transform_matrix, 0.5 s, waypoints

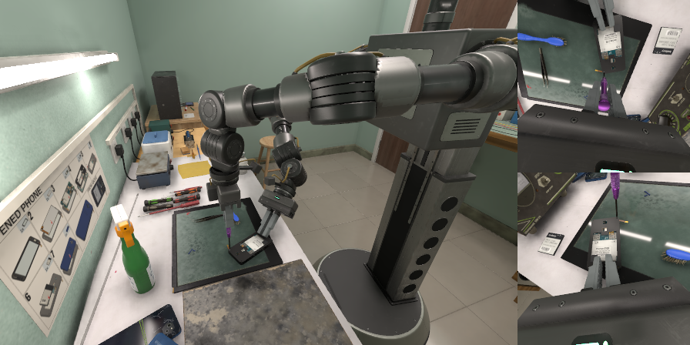R 537 125 30, 57 54 -62, 68 -73 0, 8. L 638 162 120, 0 0 -100, -15 99 0, 15. Camera 636 651 521, -14 -87 -48, -99 16 0
right matrix: 0.456 0.684 0.568 0.537 0.427 -0.729 0.535 0.125 0.781 -0.002 -0.625 0.030; gripper: 0.008
left matrix: -0.988 -0.154 0.001 0.638 -0.154 0.988 0.002 0.162 -0.001 0.002 -1.000 0.120; gripper: 0.015

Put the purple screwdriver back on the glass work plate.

right matrix: 0.459 0.685 0.565 0.537 0.432 -0.728 0.532 0.125 0.776 0.000 -0.631 0.026; gripper: 0.009
left matrix: -0.913 0.407 -0.005 0.637 0.407 0.913 -0.003 0.166 0.003 -0.005 -1.000 0.114; gripper: 0.000
